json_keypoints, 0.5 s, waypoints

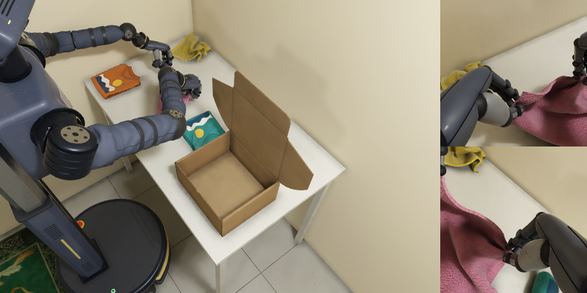R 596 148 838, 4 8 -100, 99 13 5, 3, tips 16 33 126, 21 51 126, 3 50 127, -12 47 121, -28 49 110. L 586 311 875, 2 -39 -92, -100 8 -5, 2, tips 17 -36 124, 21 -54 126, 4 -52 125, -13 -48 122, -28 -49 110. Base. Camera 79 -804 1933, 34 48 -81, 81 -58 0
{"right": {"points": [591.4, 137.8, 957.9, 584.5, 146.3, 837.9, 606.9, 149.1, 838.9], "thumb": [15.8, 32.9, 125.9], "index": [20.9, 51.4, 125.9], "middle": [3.3, 49.8, 126.7], "ring": [-12.4, 47.2, 121.4], "little": [-27.9, 49.0, 109.6]}, "left": {"points": [583.6, 358.0, 984.7, 575.1, 311.5, 873.9, 596.7, 309.8, 875.1], "thumb": [16.8, -36.2, 124.1], "index": [21.0, -54.0, 125.7], "middle": [4.3, -51.8, 124.9], "ring": [-12.7, -47.6, 121.8], "little": [-27.6, -49.3, 109.5]}, "base": [0.0, 0.0, 0.000]}

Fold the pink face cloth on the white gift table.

{"right": {"points": [588.5, 122.0, 1011.7, 584.7, 133.1, 891.9, 604.4, 135.9, 893.1], "thumb": [16.0, 50.7, 120.6], "index": [20.3, 43.8, 123.3], "middle": [3.9, 44.1, 124.2], "ring": [-12.4, 47.4, 121.1], "little": [-27.7, 49.8, 109.5]}, "left": {"points": [584.5, 347.5, 1031.8, 580.1, 307.2, 918.4, 600.0, 305.3, 920.1], "thumb": [16.4, -46.6, 120.8], "index": [20.1, -48.3, 123.2], "middle": [4.6, -49.9, 124.3], "ring": [-12.7, -47.5, 121.8], "little": [-27.5, -49.3, 109.5]}}
